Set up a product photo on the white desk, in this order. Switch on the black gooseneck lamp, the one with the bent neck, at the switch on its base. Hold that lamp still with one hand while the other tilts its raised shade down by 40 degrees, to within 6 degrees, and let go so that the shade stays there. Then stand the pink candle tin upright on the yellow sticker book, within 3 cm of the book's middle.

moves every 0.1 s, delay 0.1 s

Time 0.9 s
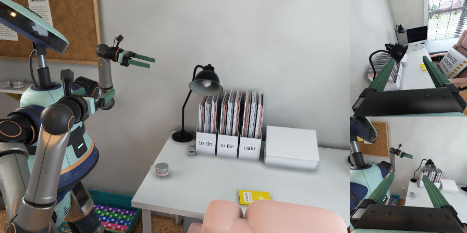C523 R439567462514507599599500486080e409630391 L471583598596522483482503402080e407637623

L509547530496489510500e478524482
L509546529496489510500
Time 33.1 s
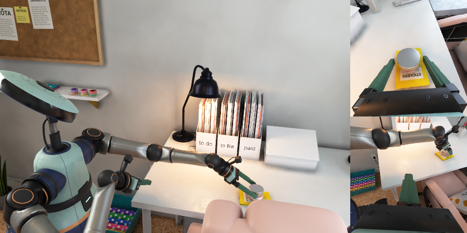C523 R470678505551552568580500440000e427681403 L584705527581557486483500401080e473681568

L469466505
L476473503
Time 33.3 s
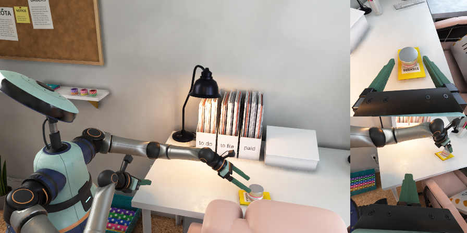C523 R470678505551552568580500440000e427681403 L577698528581557486483500401080e471682576

L483480502
L491489501
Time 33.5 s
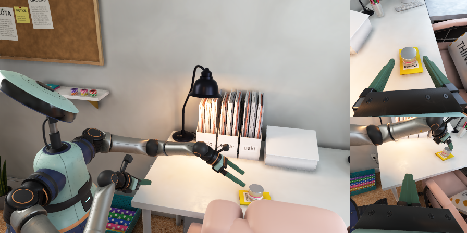C523 R470678505551552568580500440000e427682403 L571692529581557486483500401080e470681580

L497495501
hold
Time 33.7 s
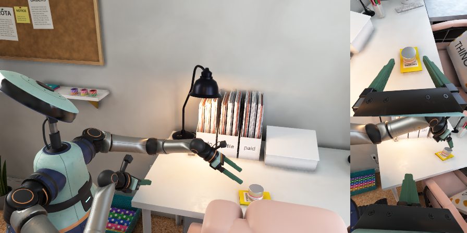C523 R470678505551552568580500440000e427682403 L569689530581557486483500401080e470681582

hold
hold
